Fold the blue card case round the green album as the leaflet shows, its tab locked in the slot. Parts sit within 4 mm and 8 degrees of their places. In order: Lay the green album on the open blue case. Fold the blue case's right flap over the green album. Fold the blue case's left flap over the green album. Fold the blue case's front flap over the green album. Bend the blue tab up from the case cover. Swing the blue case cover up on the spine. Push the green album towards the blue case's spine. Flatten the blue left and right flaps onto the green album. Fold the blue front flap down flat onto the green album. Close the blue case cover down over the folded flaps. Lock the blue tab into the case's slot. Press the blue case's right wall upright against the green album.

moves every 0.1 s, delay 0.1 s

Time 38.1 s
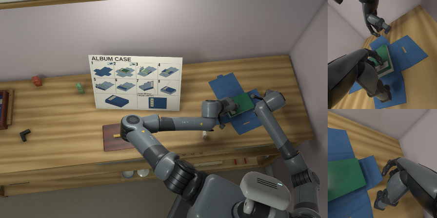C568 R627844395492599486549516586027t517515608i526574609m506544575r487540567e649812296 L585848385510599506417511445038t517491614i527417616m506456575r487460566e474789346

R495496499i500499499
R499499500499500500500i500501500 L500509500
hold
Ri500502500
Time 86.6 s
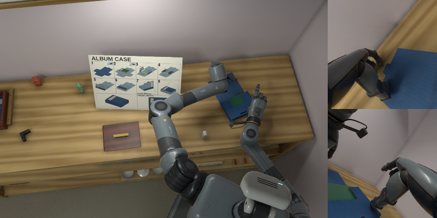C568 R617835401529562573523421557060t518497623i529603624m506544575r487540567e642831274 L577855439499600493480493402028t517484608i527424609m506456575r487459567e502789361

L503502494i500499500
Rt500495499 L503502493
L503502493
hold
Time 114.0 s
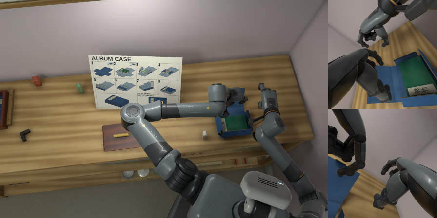C568 R619822397504586550505450586035t517511617i527581616m506544575r487541566e658820277 L587826384502600505407504463038t517491614i527417615m506456575r487459567e476774351

R498503501487492501500t500504499i500497499m500500498r500500499 L501512490500501501500
R499502500490494501500t500500499i500501500m500500501r500499500
Rt500499496i500503500m500500501 L500500500
Rt500497497r500500501
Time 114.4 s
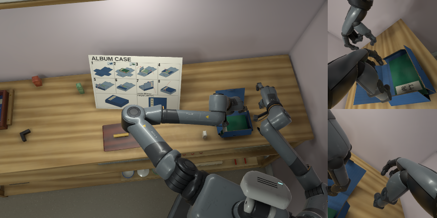C568 R618824397499594535496465594032t517513617i527578615m506544573r487540566e662814282 L587833379500600506406502465038t517491614i527417615m506456575r487459567e476777351

R499500500t500498498
hold
B496500497
B483500487
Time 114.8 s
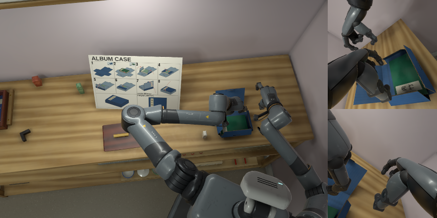C568 R617824397499594534496466594037t517510614i527583616m506543575r487540567e662814282 L587833379500600506406502465038t517491614i527417615m506456575r487459567e476777351

B468501475
R499496494 B459501467
R500496494 L500496495 B460501469
B470501478
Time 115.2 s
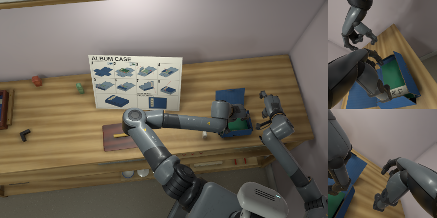C568 R621824383501594534502466594037t517509614i527583616m506543575r487540567e658814265 L590833367500600505404502471038t517491614i527417615m506456575r487459567e477777346

R501503504 B486500490
R501504506 L500504505
hold
L500500500
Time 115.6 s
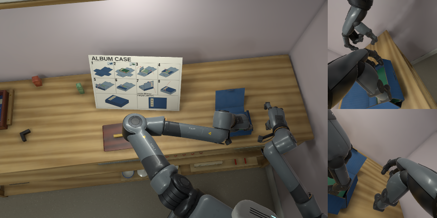C568 R623824372502594534506465594037t517509614i527583616m506543575r487540567e655814254 L591832358500600506403502475038t517491614i527417615m506456575r487459567e477777342

hold
hold
hold
hold
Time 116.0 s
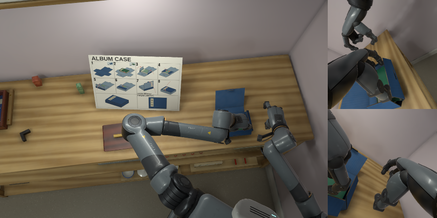C568 R622823373502594534505465594037t517509614i527583616m506543575r487540567e655814255 L590832358500600506403502474038t517491614i527417615m506456575r487459567e477777342

R494498511494501501500t500496506i500506508 L481498510500500496500
R486496520488501501500t500490509i501510509 L463496518500499492500
R472502517486501500500t500484508i501515508 L461498519500498492500
R462511510487500500500t500484503i501515502 L469501516500498494500
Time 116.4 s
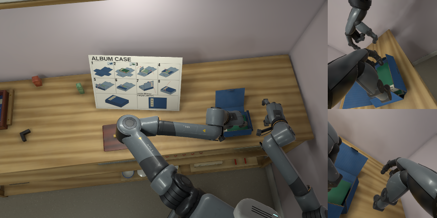C568 R620823377501597526507474596045t517505620i528589622m506543575r487540567e653810262 L584832362506600506404507474038t517491614i527417615m506456575r487459567e469771337

R457514505488500501500t500488499i501511499 L475502515500498495500
R455512503489500501500t500493498e478486527 L477502515500498496500
R455510501492500501500e487480523 L472506518500498495500
R459509500e492482518 L468509521500498494500
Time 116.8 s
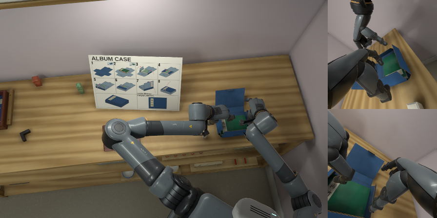C568 R602829379500600507507493600068t517489622i529604624m506543575r487540567e643806275 L572832369514599506405515471038t517491614i527417615m506456575r487459567e462760330

R470511498499500500500e494493509 L479507514500498495500
R484512497e495501502 L494502504
R493508497
hold
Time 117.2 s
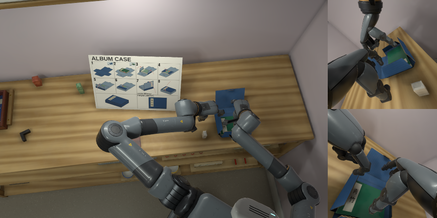C568 R588834379501600503507497600071t517487622i529605624m506543575r487540567e640802280 L563835375521598506407521469038t517491614i527417615m506456575r487459567e460755326

hold
L499500500
R500500500
R500500500 L500500500
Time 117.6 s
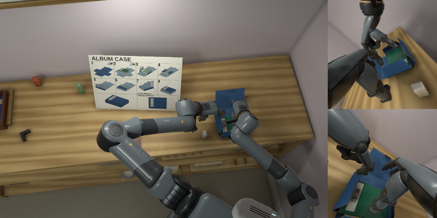C568 R588834378500600503507497600071t517487622i529605624m506543575r487540567e639802280 L563835375520598506407521469038t517491614i527417615m506456575r487459567e460755326

hold
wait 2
R500499499
hold
hold
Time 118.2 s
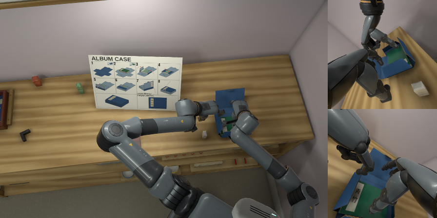C568 R588834378500600503507497600071t517487622i529605624m506543575r487540567e639802280 L563835375520598506407521469038t517491614i527417615m506456575r487459567e460755326

hold
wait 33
R500511497
R500522494500499500500
R501525491
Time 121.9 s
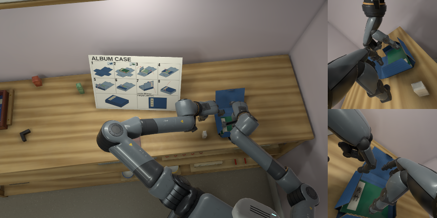C568 R587837377500600503507497600071t517487622i529605624m506543575r487540567e639803279 L563835375520598506407521469038t517491614i527417615m506456575r487459567e460755326

R501523489
R501519490
R501513493
R500509496
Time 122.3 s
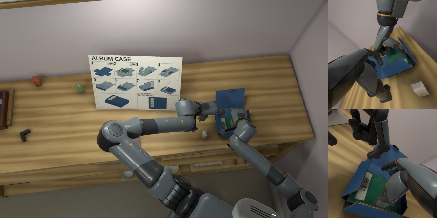C568 R588846373500600503506497600071t517487622i529605624m506543575r487540567e640808275 L563835375520598506407521469038t517491614i527417615m506456575r487459567e460755326

R500507499
R501506503
R501505505
R502503507t501502501
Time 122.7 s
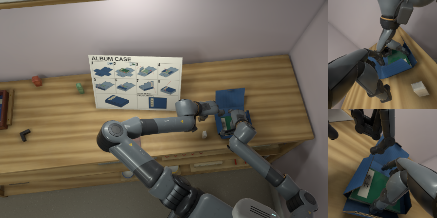C568 R588849374500600503506497600072t516486621i529605624m506543575r487540567e640809274 L563835375520598506407521469038t517491614i527417615m506456575r487459567e460755326

R502502508
R501501507
R501501506t501503501
R501500504
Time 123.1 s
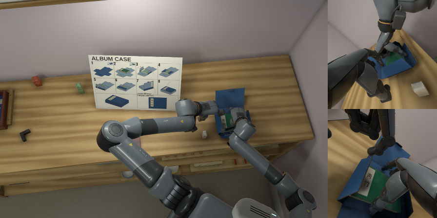C568 R589850376500600503506497600072t517486621i529605624m506543575r487540567e639808275 L563835375520598506407521469038t517491614i527417615m506456575r487459567e460755326

Rt500503501
hold
hold
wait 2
R500496499 Lt500504506i500494508
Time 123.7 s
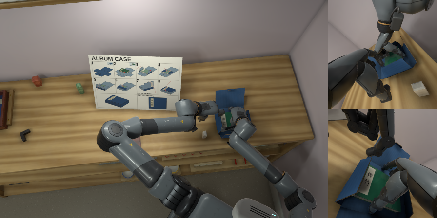C568 R589850377500600503506497600070t517488622i529605624m506543575r487540567e638808276 L563835375520598506407521469038t517491614i527417615m506456575r487459567e460755326

R501491498 Lt500509509i501490509
R502478499t499500500 Lt500512508i501492507
R505467500500499500500t500499500e509487505 Li500494503
R516464502500495500500e516483503 Lt500504501
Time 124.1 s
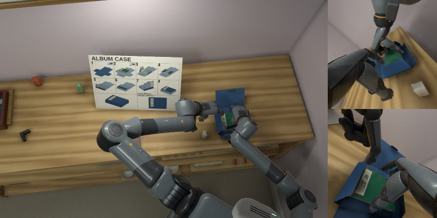C568 R589843377500600504506496600070t517488622i529605624m506543575r487540567e640807276 L563835375520598506407521469053t517501623i528407624m506456575r487459567e460755326

R528469504500491500500t500499500e522483498 L502499500
R532480501500491500500 L513498502
R531491497500492500500 L524497505
R530497496500492500500 L529501504
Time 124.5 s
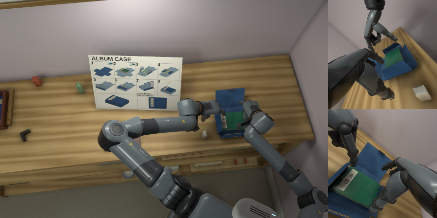C568 R601832377500600504494496600070t517487622i529605624m506543575r487540567e648801275 L567835375520598506407521469056t517503624i528405625m506456575r487459567e461757327

R530499494501492501500 L529505502
R533504485501489501500 L524506501
R536509474500488500500 L517504500
R530516466499490500500 L509502499
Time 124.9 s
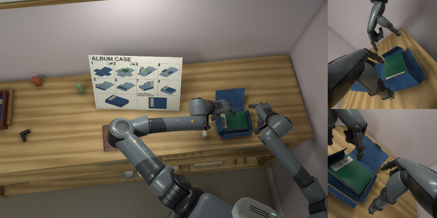C568 R615833373499600506479494598071t517487622i529605624m506543575r487540567e657800267 L578836376520598506407521469056t517503624i528405625m506456575r487459567e465769334

R520520464499492500500 L503500500
R509521471500494500500
R503518481
R500511491499499500500
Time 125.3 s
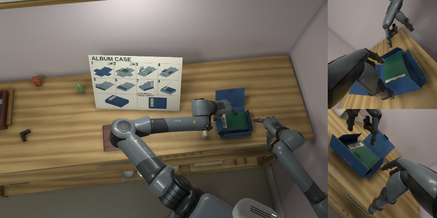C568 R622841359499600506469494595071t517487622i529605624m506543575r487540567e666803252 L580836376520598506407521469056t517503624i528405625m506456575r487459567e467772335

R500504497
hold
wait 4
L500500499
hold
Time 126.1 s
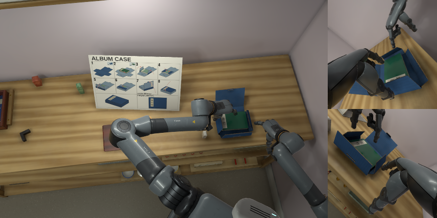C568 R622843358498600505468495595071t517487622i529605624m506543575r487540567e666804250 L580836376520598506407521469056t517503624i528405625m506456575r487459567e467772335

hold
hold
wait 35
R493501498 L506501501
R486502497 L512502502500500501500
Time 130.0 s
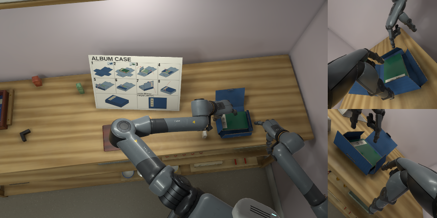C568 R622843358499600505469495595071t517487622i529605624m506543575r487540567e666804250 L580837376520598506407521469056t517503624i528405625m506456575r487459567e466772334

R485502497 L515503502
R487502498 L515504502499500502500
R489503499 L514507501499500503500
R490503499 L514507501499500504500
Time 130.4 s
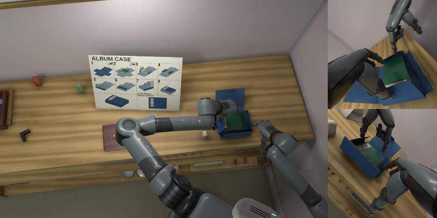C568 R616844356499600505469495595071t517487622i529605624m506543575r487540567e664806251 L586838377518598505407518469056t517503623i528405625m506456575r487459567e471777338

R492504499 L512509502498499506500
R492505499 L511511502497498508500
R494505499 L509511502497498509500
R496504499 L506510501497498508500
